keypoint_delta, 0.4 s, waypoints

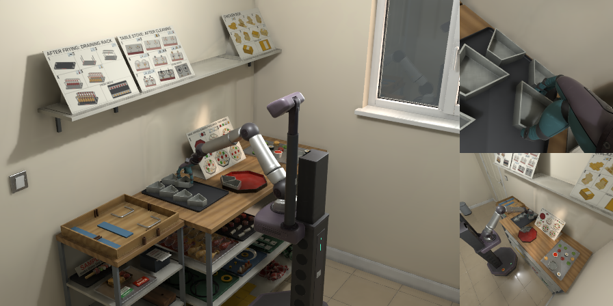R -261 1357 2958, 0 100 0, -82 0 57, 75, tips 15 3 125, 23 93 126, 6 93 125, -10 41 62, -21 40 56. Base. Camera 1406, 0 37 93, 100 0 0

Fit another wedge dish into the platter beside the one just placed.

R549451496500501535500501466t501520500i499490501m500489499r500500496l500500498 B500500500
